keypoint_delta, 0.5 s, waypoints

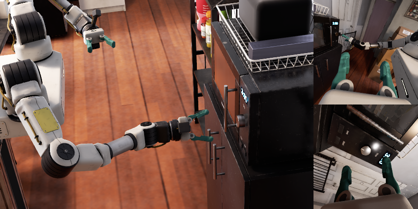R 87 994 1345, 99 0 14, -9 -72 69, 72. L -262 848 1661, 42 8 -90, -90 -6 -43, 72. Camera 2006, -4 56 83, 100 7 0

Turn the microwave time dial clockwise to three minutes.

done
